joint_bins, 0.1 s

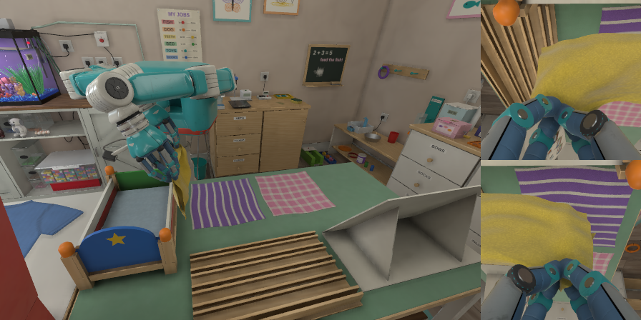R joints 102 3 -63 53 -80 75 96, 454 184 246, -5 45 -89, -89 38 25, 2, tips 0 -5 124, 5 0 126, 0 10 124, -9 0 125. L joints 101 26 -83 33 -99 107 -92, 618 246 249, -5 45 -89, -45 -81 -38, 0, tips 0 1 123, 9 0 125, 0 -9 126, -11 0 124. Torso joints 390. Base. Camera 1032 464 546, -86 -10 -50, -13 99 3

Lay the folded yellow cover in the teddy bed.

126 127 126 128 127 127 129 0 128 128 128 128 128 128 128 128 128 128 128 128 125 128 129 129 129 126 129 0 128 128 128 128 128 128 128 128 128 128 128 128 128 128 128 128
